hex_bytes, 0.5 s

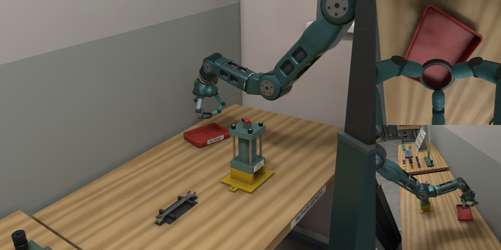R 31 629 1495, 0 100 0, 52 0 -85, 42, tips 0 -31 137, 24 14 137, -25 14 137. Base. Camera 729, -3 41 91, 100 7 0

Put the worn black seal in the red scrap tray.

7E18669AC800800800CFD800800800800800800800800800800800800
